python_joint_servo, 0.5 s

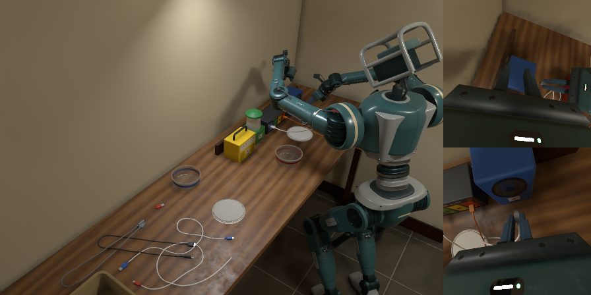R joints 93 25 -104 88 -112 49 45, 598 -30 91, 51 29 -81, 49 -87 0, 11. L joints 88 19 -74 52 -84 60 -24, 698 55 207, 41 -55 -72, -80 -60 0, 28. Torso joints 340. Base. Camera -915 1095 1087, 76 -30 -58, -37 -93 0
right.servo_j([1.620, 0.429, -1.815, 1.533, -1.956, 0.856, 0.781])
right.gripper.move(0.011)
left.servo_j([1.528, 0.326, -1.295, 0.904, -1.469, 1.041, -0.425])
left.gripper.move(0.028)
torso.move(0.340)
base.move(0.000, 0.000, 0.000)

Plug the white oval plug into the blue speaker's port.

right.servo_j([1.527, 0.326, -1.830, 1.344, -1.976, 0.777, 0.727])
right.gripper.move(0.000)
left.servo_j([1.412, 0.296, -1.315, 0.863, -1.491, 0.928, -0.484])
